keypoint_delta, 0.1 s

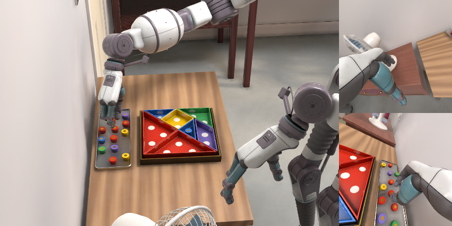R -205 1075 1376, 0 100 -4, -33 -4 -94, 13, tips 21 35 153, 23 82 155, 9 54 93. L 188 885 875, 0 100 0, 91 0 40, 119, tips 21 13 152, 30 -130 154, 6 -130 154. Base. Camera 1132, -1 61 79, 100 1 0

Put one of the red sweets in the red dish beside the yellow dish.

R499506501500500504496500496t500500500i500500500m500500500 L501499500500501501500500501t500500500 B500500500
